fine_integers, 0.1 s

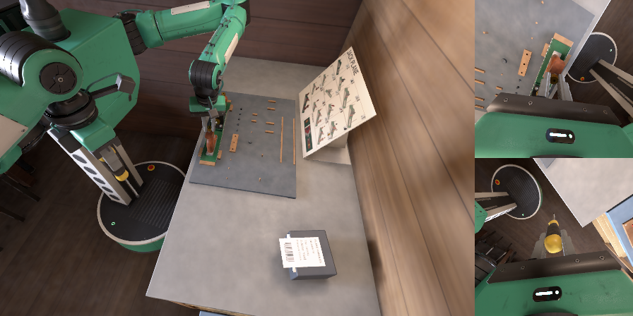R 375 -257 335, 0 1 -100, 94 -35 -1, 28. L 452 66 143, 0 -1 -100, -91 -41 0, 16. Base. Camera 694 -435 716, -15 57 -81, 95 31 4
37531,-25693,33463,-25681,-17858,-62,2845,45231,6645,14268,26264,-17068,106,1577,0,0,0

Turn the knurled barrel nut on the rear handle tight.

37532,-25669,33489,-25683,-17860,-61,20,45243,6733,14299,26341,-16955,85,3077,12,8,3
